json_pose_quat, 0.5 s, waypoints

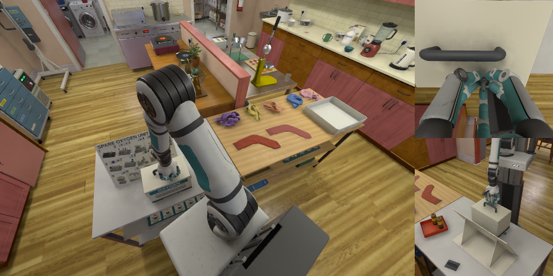R 442 57 201, 0 0 -100, -93 -36 0, 23, tips 0 -19 147, 18 -6 147, 10 16 146, -12 16 147, -19 -7 147. Base. Camera 4 140 1018, 50 -40 -77, -62 -79 0
{"arm": {"position": [0.442, 0.057, 0.201], "rotation": [0.002, 0.826, -0.564, -0.001], "gripper": 0.023, "thumb": [0.000, -0.019, 0.147], "index": [0.018, -0.006, 0.147], "middle": [0.010, 0.016, 0.146], "ring": [-0.012, 0.016, 0.147], "little": [-0.019, -0.007, 0.147]}, "base": [0.000, 0.000, 0.000]}

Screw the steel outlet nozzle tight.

{"arm": {"position": [0.441, 0.058, 0.205], "rotation": [0.003, 0.956, -0.294, 0.000], "gripper": 0.031, "thumb": [0.000, -0.023, 0.146], "index": [0.022, -0.008, 0.146], "middle": [0.013, 0.019, 0.146], "ring": [-0.014, 0.019, 0.147], "little": [-0.021, -0.007, 0.147]}}
